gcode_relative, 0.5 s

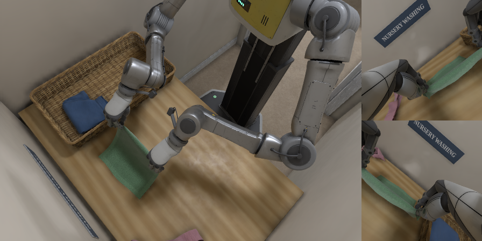R 673 -41 146, 7 1 -100, 98 20 7, 0, tips 17 44 135, 26 56 136, 6 56 135, -11 52 132. L 645 169 145, 7 0 -100, -100 -6 -7, 0, tips 18 -49 133, 26 -54 136, 7 -51 134, -11 -51 131. Base. Camera 809 440 1089, -31 -34 -89, -80 60 6

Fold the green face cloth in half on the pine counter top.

T1 G91 G1 X-34.5 Y2.3 Z44.6 A0.1 B-1.2 C0.0 S0.0
T2 G91 G1 X-34.6 Y2.3 Z44.7 A-0.1 B-1.2 C0.0 S0.0
